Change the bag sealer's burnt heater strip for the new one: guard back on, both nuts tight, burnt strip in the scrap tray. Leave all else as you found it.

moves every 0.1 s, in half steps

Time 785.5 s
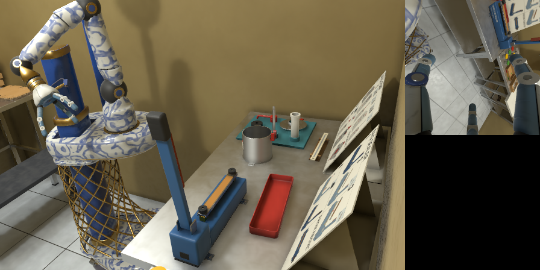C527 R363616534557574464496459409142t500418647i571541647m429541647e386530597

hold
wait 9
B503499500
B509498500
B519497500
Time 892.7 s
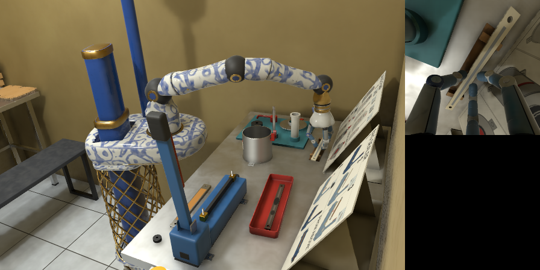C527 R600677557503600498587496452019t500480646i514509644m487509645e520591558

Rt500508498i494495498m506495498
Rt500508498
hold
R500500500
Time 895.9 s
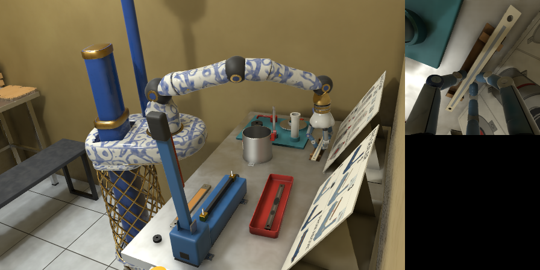C527 R600677557503600498587496452017t500479647i511509645m489509645e520591558

hold
R500492500
R500478500
R495460497i498495498m501495499
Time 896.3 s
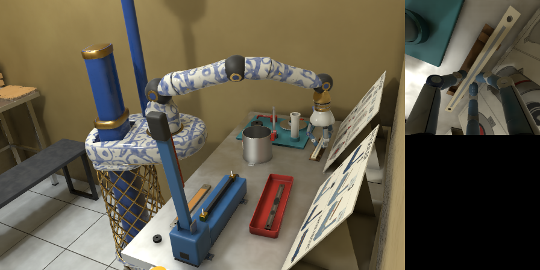C527 R600675557503600498587496452017t500479647i511509645m489509645e520590558

R487444490499500498500i497496497m503496498
R472442472496502493500
R451446453494504487500
R434452438493504485500
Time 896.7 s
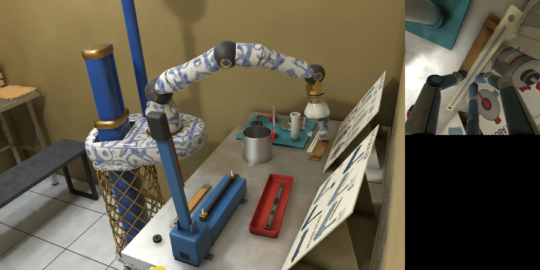C527 R593663550511599494586488450017t500479647i510509644m489509645e512576553

R427454433492504484500
R427456433492504484500
R426456432492504484500e415426479
R426458432493504485500
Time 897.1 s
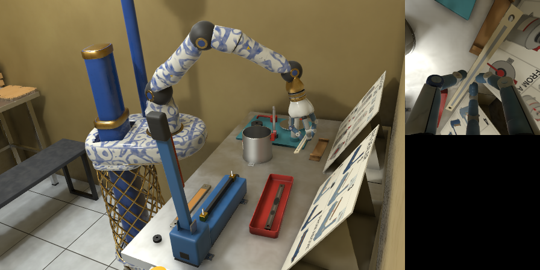C527 R578654535523597488582474449016t500479647i510509644m489509644e494557548

R426460432494504487500
R426464432494502489500
R424468430495502491500
R424472430498502494500
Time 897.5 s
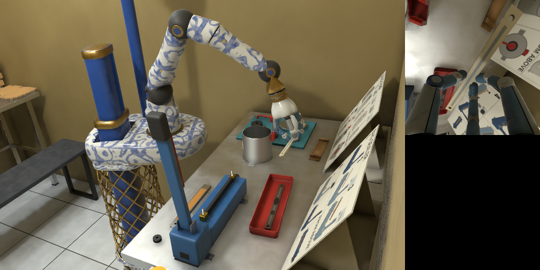C527 R562647521531594483578465449016t500479647i510509644m489509644e477546547

R422476430497500497500
R422482430498500501500
R419486430501500504500
R420490431504498507500e447498476
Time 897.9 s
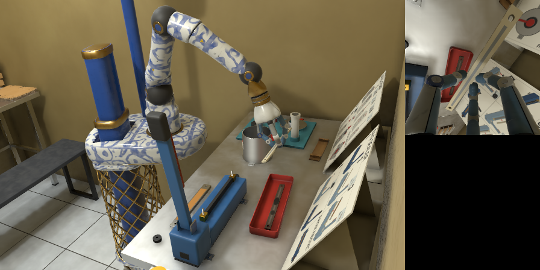C527 R546643506531594483579465449016t500479647i510509644m489509644e464542545

R417494431503498510500e452504473
R417500431504498515500
R419506432507496518500
R420508431508494519500
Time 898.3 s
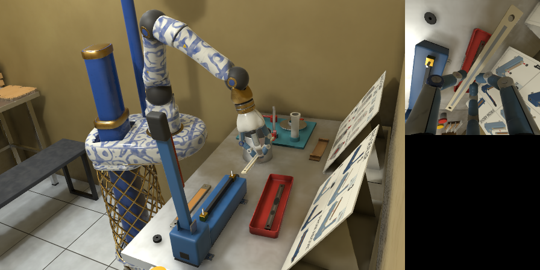C527 R528643492522597488583475450016t500479647i510509644m489509644e455543539

R417510431509494521500
R419512432509496521500
R422514437509496521500
R429512442509496521500
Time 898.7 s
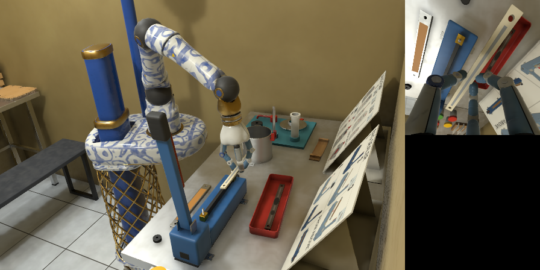C527 R511646479508600496588491452016t500479647i510509644m489509644e451548531

R434510448508496519500
R447514458504496515500
R462524469503498510500
R479528481502498506500e498522476
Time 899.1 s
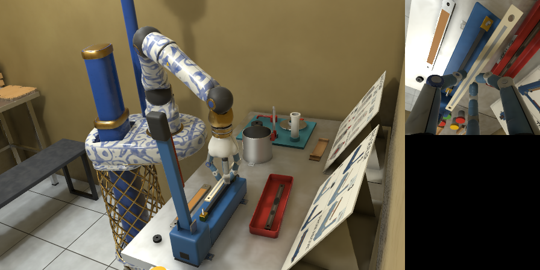C527 R501650471499600500589501454016t500479647i510509644m489509644e451553525

R491526492e499516483
R497518500498500501500e501508492
hold
hold
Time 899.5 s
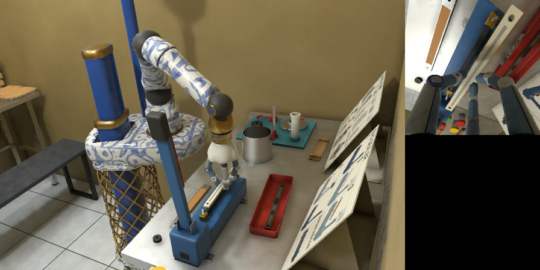C527 R500653470498600500589502455016t500479647i510509644m489509644e450555523

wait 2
R500500500
R496502501501500502500
R493504501504500505500
R491504502502500506500
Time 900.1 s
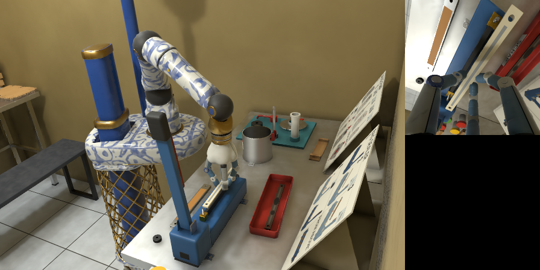C527 R499654470496600501589504455016t500479647i510509644m489509644e451556523

R493504504502500506500
R491504505502500506500
R491504502
R491506502503502503500
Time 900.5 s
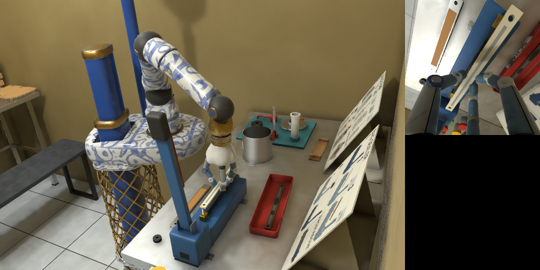C527 R498655471493600502589507455016t500479647i510509644m489509644e451556522

R493506504503502503500
R496508501503500503500
R498510501
R500512500
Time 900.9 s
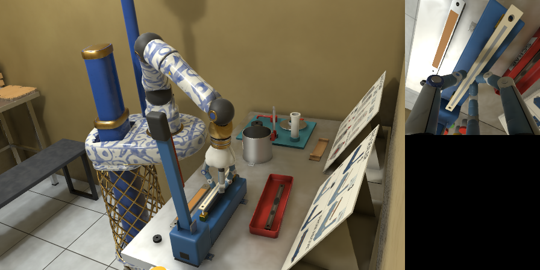C527 R497656471491600504589510455016t500479647i510509644m489509644e452557521

R500512500
R500510500
R498510501
R500510500
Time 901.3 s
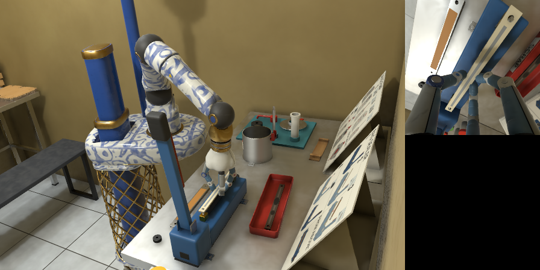C527 R496659471491600504589510455016t500479647i510509644m489509644e452558521

R500510500
R500510500
R500512500
R500512500
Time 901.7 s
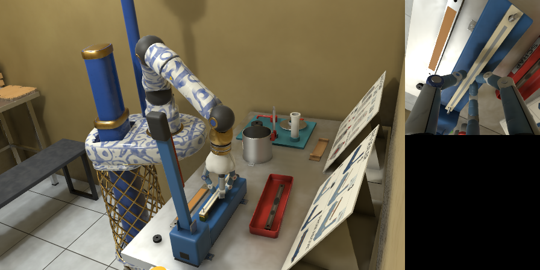C527 R496662471491600504589510455016t500479647i510509644m489509644e452559520

R500510500
hold
R500500500
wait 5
Ri498496499m502496499
R501498502t500504499i499498500m501498500
Rt500499500i500500499m499500500
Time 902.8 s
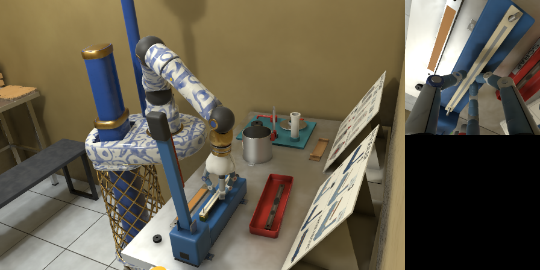C527 R496662471491600504589510455016t500479647i510509644m489509644e453559520

Ri501500500m499500500
Rt500498500i502501500m498501500
Rt500498500i503501500m498501500
Rt500497500i504502500m497502500
Rt500492499i511504501m490505501
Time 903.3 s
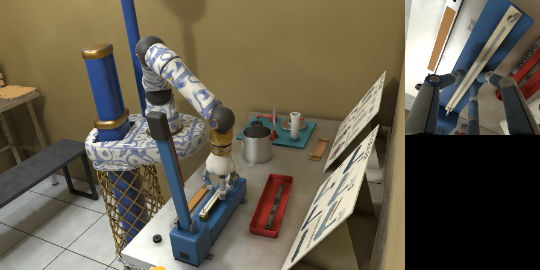C527 R497662471491600504589510455022t500476647i512511644m487510645e453559520

Ri512505502m488505501
Ri511504502m489504501
hold
R500496500
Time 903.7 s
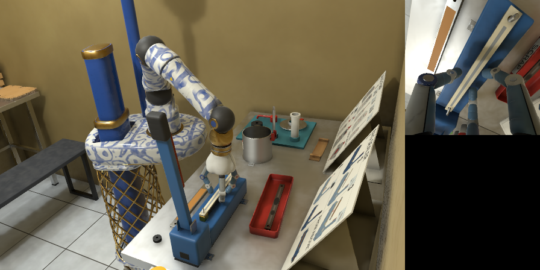C527 R497662471491600504589510455044t500469646i525515646m475516646e453559520

R498474501
R494452505496500498500t500498500i503501500m497501500
R473446524487500490500
R451452548479498484500t500497500i504501500m497501500
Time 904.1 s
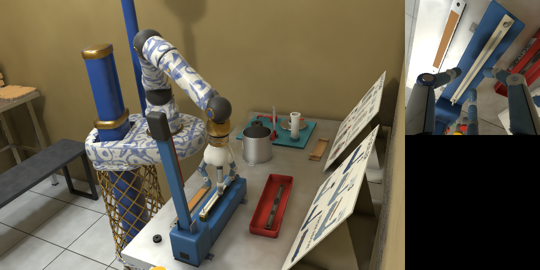C527 R495655473494600499589505454048t500467646i528516646m472516646e449552526

R436466563475498479500t500496500i504502500m497502500
R433484570475498479500
R442520568487498487500t500497500i503502500m497502500
R456552562502498496500t500498500
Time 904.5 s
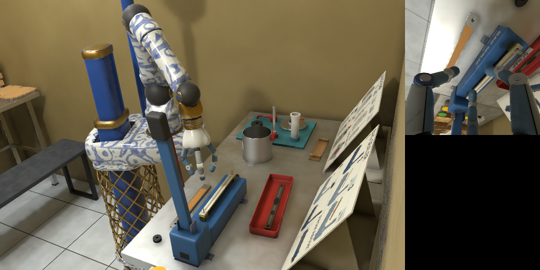C527 R482652487507598483589486456056t500464646i531518646m469518646e440538547

R479572543517500504500
R494572528525502511500
R503560516523502512500e507538432
R503542510516500510500
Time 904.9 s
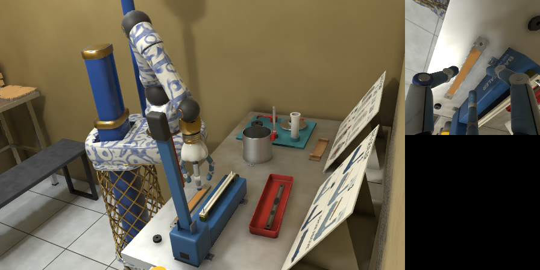C527 R479666494502600497589496455059t500462646i533519646m468519646e441543538

R501522504
R501508502
hold
hold
hold
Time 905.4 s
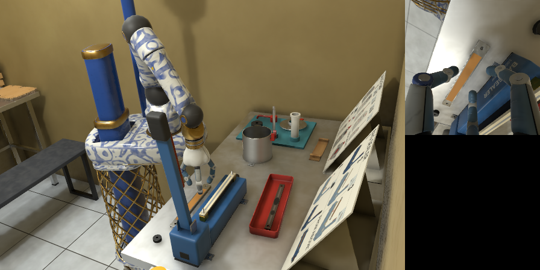C527 R479669495500600500589500455059t500462646i533519646m468519646e442545534

R492504484
R483510467
R476518455
R475524451500502500500
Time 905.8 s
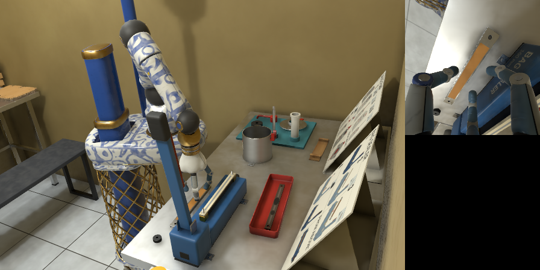C527 R476671488500600500589500455059t500462646i533519646m468519646e440548531

R480532462
R488538479500500500500
R496532493
R500524497
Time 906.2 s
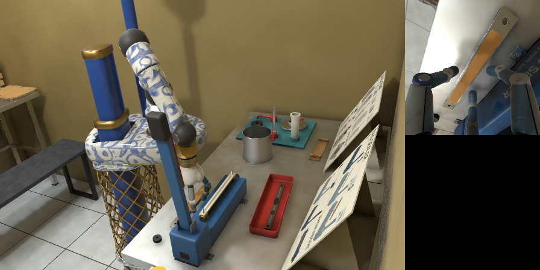C527 R474678483500600500589500454059t500462646i533519646m468519646e439554524

R500512500
hold
hold
Rt500502500i498499500m501499500
Rt500508500i493496500m506496500
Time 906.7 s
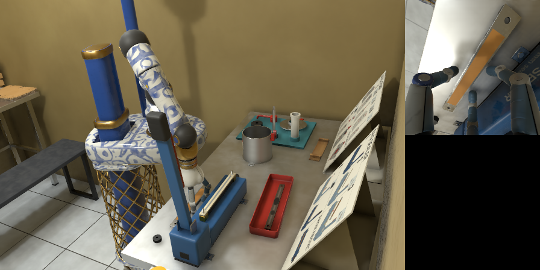C527 R474679483500600500589500454059t500463646i532519646m468519646e440554524

Rt500512500i490494500m509494500
Rt500512500i490494500m509494500
Rt500512500i490494500m509494500
Rt500501500m499500500
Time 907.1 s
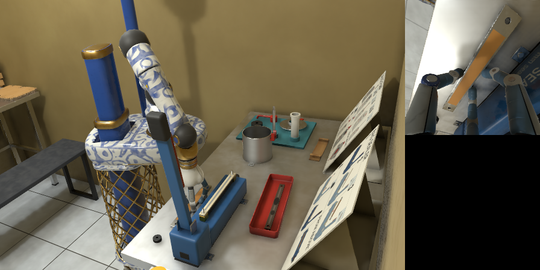C527 R474679484500600500589500454038t500473647i523514647m476514647e440554524

Rt500504498i497497498m503498498
Rt500507496i495494496m506495496
Rt500509496i494495495m508494496
Rt500510497i493494497m507494498
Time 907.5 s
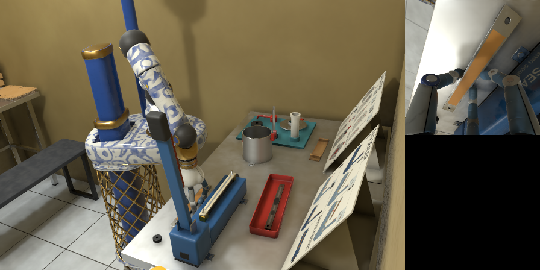C527 R474679483500600500589500454034t500473647i519513645m479514645e440554524

Rt500510497m505495499
Ri495494498m505495498
hold
R500498500
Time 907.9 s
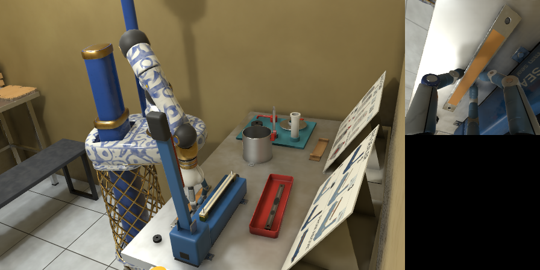C527 R474679484500600500589500454031t500473647i517513645m482513645e440554524

R500488500
R500472500
R502454499499500498500
R504438499496500498500
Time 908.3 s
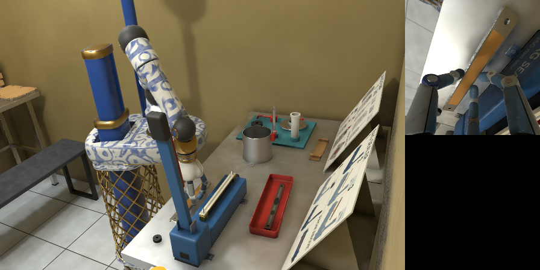C527 R474674483500600500589499454029t500474647i515513645m484513644e439551527

R513422494491500492500e483462548
R522410492486500486500e479458559
R527406488480500482500e483456568
R533406486480500482500
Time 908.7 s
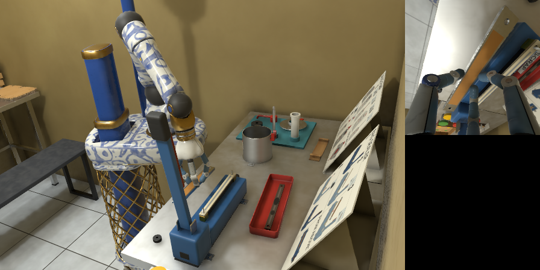C527 R479654481510599487588485455029t500474647i515513645m484513644e436542539

R545412479484500487500
R554426471491500492500
R566460464504500502500
R572496462517500514500
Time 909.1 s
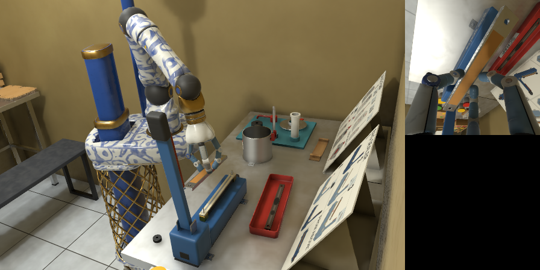C527 R491642475512598485588482455029t500474647i515513645m484513644e438540543

R569522461522500521500
R559532467522500521500
R541536477517500517500
R527540486512500511500
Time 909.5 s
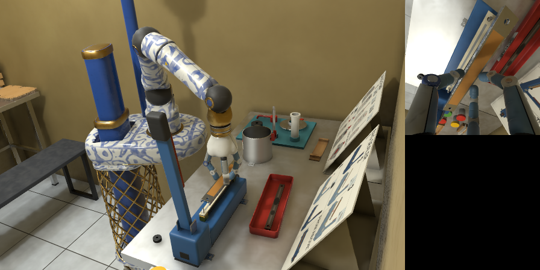C527 R501647469499600499589500454028t500474647i515513645m484513644e450553525

R515534493505500506500
R505526496
Re496508493
R500504500
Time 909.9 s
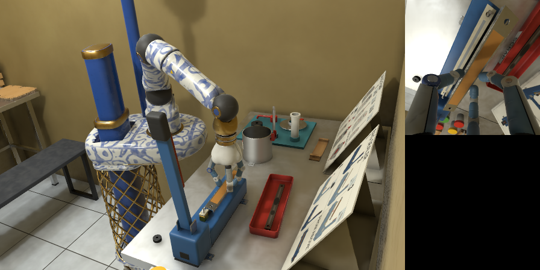C527 R503653468496600502589504455028t500474647i515513645m484513644e453558521

hold
hold
hold
R498498501
R495500504
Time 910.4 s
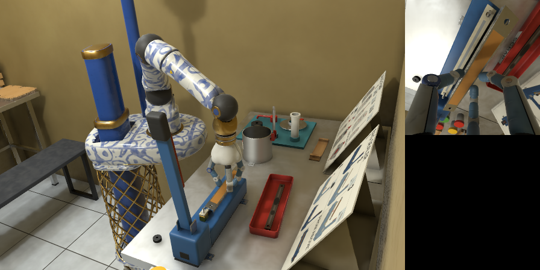C527 R502653468497600502589504455028t500474647i515513645m484513644e452558521

R493502504500502500500
R491502505
R491502505
R489502506501500502500
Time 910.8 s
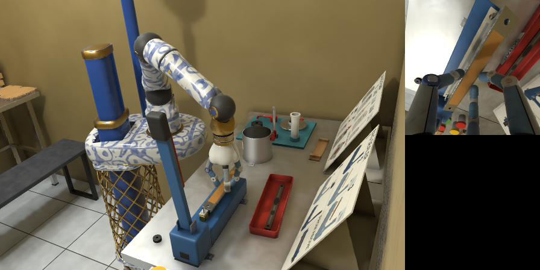C527 R501654469497600502589504454028t500474647i515513645m484513644e451557522

R491504505
R491504505
R491502505500502500500
R489502506
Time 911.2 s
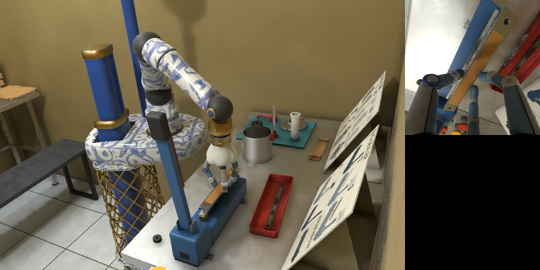C527 R499655470496600502588504453028t500474647i515513645m484513644e450556522

R491502505
R493504504501500502500
R493506504
R497508503
